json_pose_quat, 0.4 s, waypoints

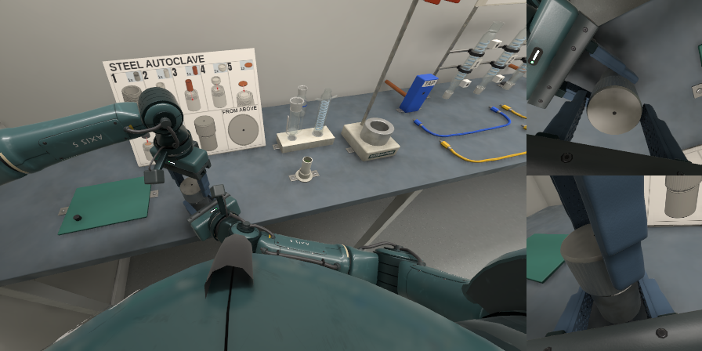R 436 129 31, 77 56 -31, 59 -81 0, 49. L 435 127 87, 0 0 -100, 49 87 0, 64. Base. Head -7 49. Camera 107 -9 491, 65 -7 -76, -11 -99 0
{"right": {"position": [0.436, 0.129, 0.031], "rotation": [0.182, -0.768, -0.251, -0.560], "gripper": 0.049}, "left": {"position": [0.435, 0.127, 0.087], "rotation": [0.000, 0.255, 0.967, 0.000], "gripper": 0.064}, "base": [0.000, 0.000, 0.000], "head": [-0.114, 0.863]}

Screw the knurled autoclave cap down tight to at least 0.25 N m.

{"right": {"rotation": [0.182, -0.766, -0.248, -0.564], "gripper": 0.070}, "left": {"position": [0.435, 0.127, 0.090], "rotation": [0.001, 0.251, 0.968, 0.000], "gripper": 0.074}}
